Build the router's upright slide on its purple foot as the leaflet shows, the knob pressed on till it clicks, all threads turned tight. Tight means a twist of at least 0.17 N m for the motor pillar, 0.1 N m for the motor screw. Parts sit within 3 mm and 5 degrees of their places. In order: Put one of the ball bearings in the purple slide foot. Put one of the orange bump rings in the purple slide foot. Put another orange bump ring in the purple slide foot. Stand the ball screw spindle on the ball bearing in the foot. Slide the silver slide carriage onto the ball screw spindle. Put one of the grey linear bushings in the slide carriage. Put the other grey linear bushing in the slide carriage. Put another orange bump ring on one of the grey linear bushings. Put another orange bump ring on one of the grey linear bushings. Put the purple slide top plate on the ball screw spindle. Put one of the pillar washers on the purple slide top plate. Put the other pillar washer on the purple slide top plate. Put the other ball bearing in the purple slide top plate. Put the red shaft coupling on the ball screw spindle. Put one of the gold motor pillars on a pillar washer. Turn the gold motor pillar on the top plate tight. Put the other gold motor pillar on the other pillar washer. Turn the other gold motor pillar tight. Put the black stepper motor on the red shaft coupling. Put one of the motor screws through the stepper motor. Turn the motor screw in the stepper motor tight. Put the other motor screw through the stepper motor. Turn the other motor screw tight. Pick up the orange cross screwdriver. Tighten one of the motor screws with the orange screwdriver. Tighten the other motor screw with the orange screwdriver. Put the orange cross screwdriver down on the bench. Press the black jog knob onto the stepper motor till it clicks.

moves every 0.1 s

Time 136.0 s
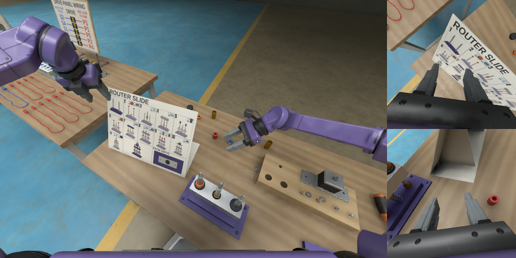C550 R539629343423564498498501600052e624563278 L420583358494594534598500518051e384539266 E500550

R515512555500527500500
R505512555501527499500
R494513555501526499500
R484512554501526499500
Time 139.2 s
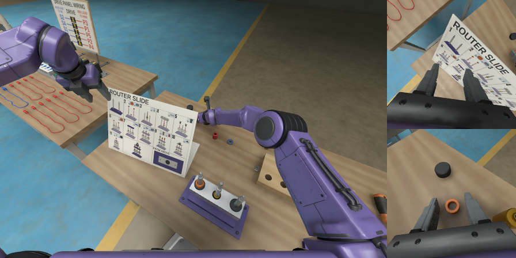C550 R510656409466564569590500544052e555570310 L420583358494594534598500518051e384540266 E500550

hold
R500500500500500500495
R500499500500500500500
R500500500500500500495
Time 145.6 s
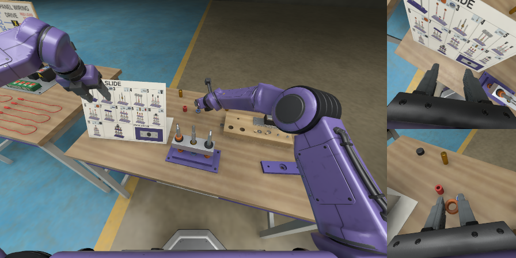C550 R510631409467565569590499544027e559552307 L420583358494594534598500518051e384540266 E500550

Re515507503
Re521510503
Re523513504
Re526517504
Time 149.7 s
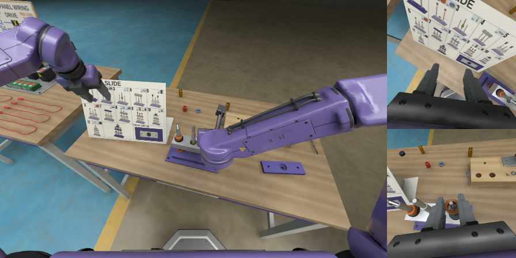C550 R519609341504564576600499495027e583524288 L420583358494594534598500518051e384540266 E500550

R500528500
R500534500
R500537500
R500531499
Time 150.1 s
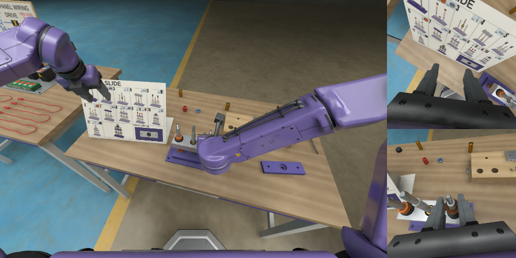C550 R519618341505564576600499495027e580528292 L420583358494594534598500518051e384540266 E500550

R500523499
R500514499
hold
hold
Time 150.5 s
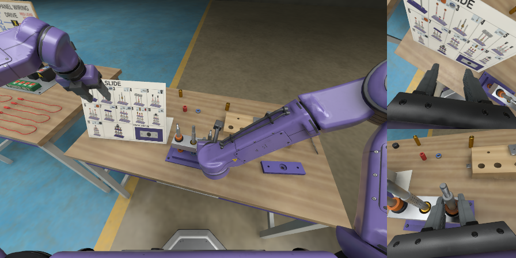C550 R519624341504564576600499495027e578531295 L420583358494594534598500518051e384540266 E500550

hold
hold
R500501500499500500515
hold
hold
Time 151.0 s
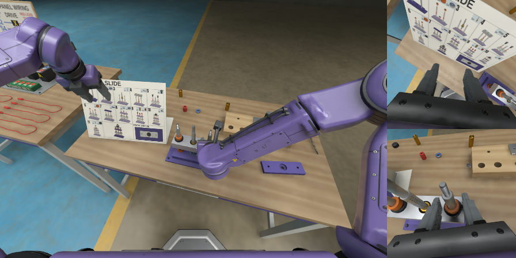C550 R519624341504565576600499495042e578531295 L420583358494594534598500518051e384540266 E500550

hold
R500497497
R500492491
R500483486500501500540e501486489
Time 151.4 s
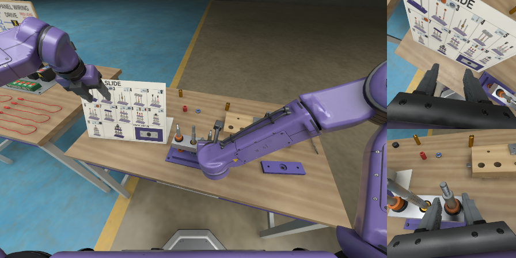C550 R519623340504565576600499495048e578531295 L420583358494594534598500518051e384540266 E500550

R500473483498503500500
R501460485496507500500
R502447489494512501500
R507439494491517502500
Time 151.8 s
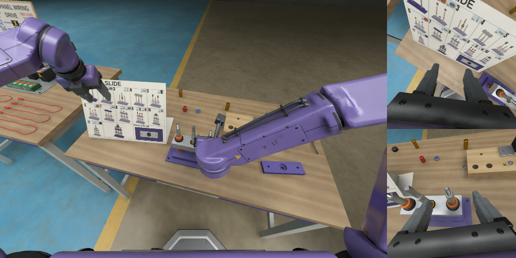C550 R519612336509567573599500488082e580525289 L420583358494594534598500518051e384540266 E500550

R514437500489520503500
R524445505488522504500
R537458510488523505500
R549474515488523505500
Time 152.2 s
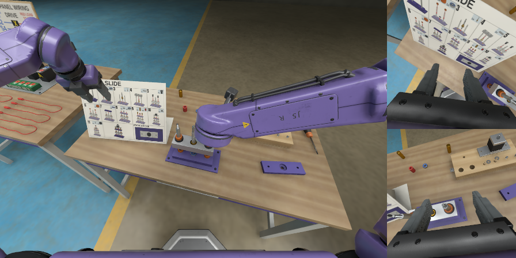C550 R527596337521576561594501466082e588521282 L420583358494594534598500518051e384540266 E500550

R560489519488523506500
R567501522489522506500
R572508523489522506500
R574512520490522506500
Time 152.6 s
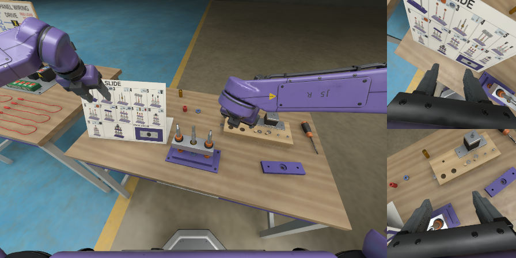C550 R546595344529584546584501445082e599525279 L420583358494594534598500518051e383540266 E500550

R575513514490523507500
R576514504490523507500
R575514493491523508500
R574514482492523509500
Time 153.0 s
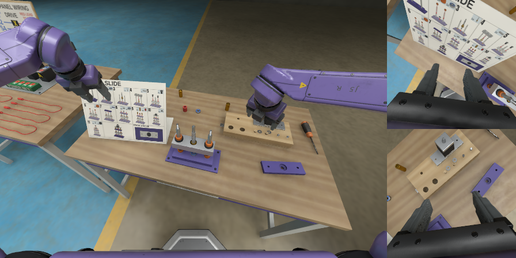C550 R568599345530590530569501427082e610531274 L420583358494594534598500518051e384540266 E500550

R572513473493522509500
R569513466493522509500
R567514463493522510500
R561519464493522510500e540551459
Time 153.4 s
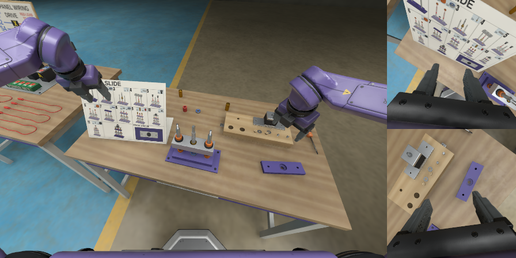C550 R589603336526595517550502414082e624540262 L420583358494594534598500518051e383540266 E500550

R553526467494522510500e536562465
R542534472494521510500e529566473
R532539479495519509500e521559478
R522543485496518508500e513549485
